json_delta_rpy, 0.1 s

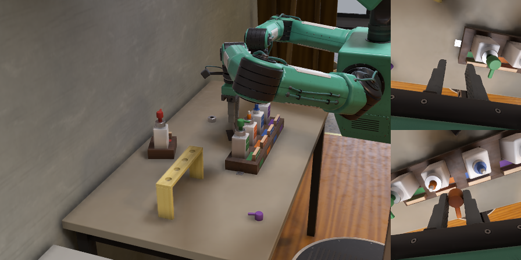R 439 40 208, 0 -1 -100, -9 -100 1, 23. L 438 262 216, 1 0 -100, 6 -100 0, 30. Base. Camera -105 1645 867, 40 -81 -43, -90 -43 -3

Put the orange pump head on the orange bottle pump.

{"right": {"position": {"x": 2.4, "y": 12.3, "z": -3.4}, "rotation": {"roll": 0.0, "pitch": 0.0, "yaw": 2.3}, "grip": 0.00}, "left": {"position": {"x": -0.2, "y": 8.8, "z": -0.3}}}
